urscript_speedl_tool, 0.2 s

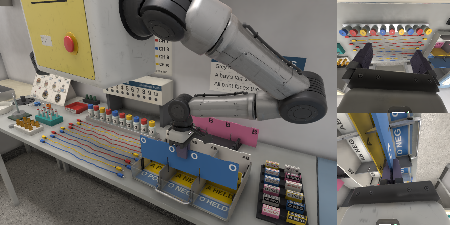R 45 453 650, 3 100 -2, -54 0 -84, 4. L -258 299 1138, 8 100 1, 75 -5 -65, 94. Base. Camera 609, -1 41 91, 100 1 0

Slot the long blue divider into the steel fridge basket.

speedl(in_tool([-0.010, 0.000, 0.057, 0.00, 0.00, 0.00]), a=5) # right
rq_move(255) # right
speedl(in_tool([0.000, 0.000, 0.000, 0.00, 0.00, 0.00]), a=5) # left
rq_move(0) # left
set_base([0.000, 0.000, 0.00])
